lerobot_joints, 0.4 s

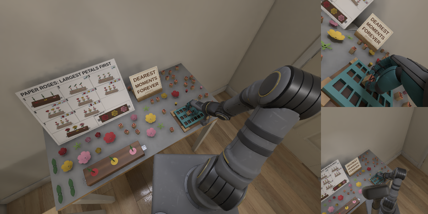R joints 38 32 18 133 -82 -34 31, 420 8 59, 7 21 -98, 82 54 17, 15, tips 13 25 104, 20 54 105, 5 52 106. Torso joints 579. Base. Head 1 57. Camera 9 159 738, 54 1 -84, 1 -100 0
{"j1.pos": 38.4, "j2.pos": 31.7, "j3.pos": 18.1, "j4.pos": 132.7, "j5.pos": -82.1, "j6.pos": -33.6, "j7.pos": 31.0, "grip.pos": 19, "thumb_x.pos": 13.0, "thumb_y.pos": 25.2, "thumb_z.pos": 104.5, "index_x.pos": 20.1, "index_y.pos": 53.6, "index_z.pos": 104.9, "middle_x.pos": 5.4, "middle_y.pos": 52.4, "middle_z.pos": 105.7, "t1.pos": 579.2, "forward.pos": 0.0, "left.pos": 0.0, "turn_left.pos": 0.0, "pan.pos": 0.8, "tilt.pos": 57.2}

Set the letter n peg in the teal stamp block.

{"j1.pos": 38.3, "j2.pos": 33.0, "j3.pos": 17.6, "j4.pos": 132.3, "j5.pos": -81.5, "j6.pos": -33.4, "j7.pos": 29.2, "grip.pos": 0, "thumb_x.pos": 13.6, "thumb_y.pos": 39.7, "thumb_z.pos": 99.6, "index_x.pos": 19.3, "index_y.pos": 48.0, "index_z.pos": 103.2, "middle_x.pos": 4.8, "middle_y.pos": 44.2, "middle_z.pos": 102.0, "t1.pos": 579.2, "forward.pos": 0.0, "left.pos": 0.0, "turn_left.pos": 0.0, "pan.pos": 0.8, "tilt.pos": 57.2}
